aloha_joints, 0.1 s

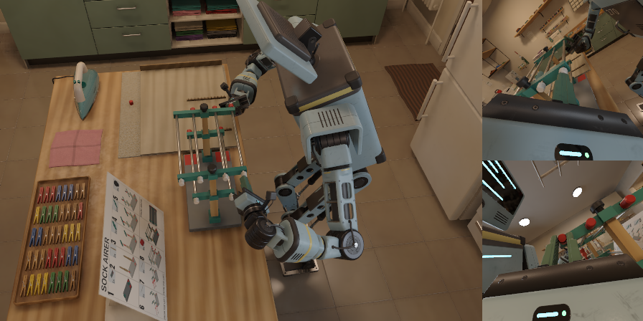R joints 51 44 -62 128 -145 -33 35, 354 -27 264, 20 75 63, 94 3 -34, 17. L joints 16 51 32 115 -39 85 -109, 348 330 267, 10 -99 -7, -65 -2 -76, 0. Torso joints 417. Base. Camera 478 1202 1384, -9 -65 -76, -99 11 2
[0.272, 0.883, 0.554, 2.008, -0.681, 1.489, -1.907, 0.00, 0.892, 0.765, -1.088, 2.234, -2.526, -0.570, 0.618, 0.16, 0.417, 0.000, 0.000, 0.000]

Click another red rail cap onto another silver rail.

[0.271, 0.882, 0.553, 2.008, -0.682, 1.489, -1.908, 0.00, 0.907, 0.751, -1.109, 2.228, -2.505, -0.564, 0.590, 0.00, 0.418, 0.000, 0.000, 0.000]
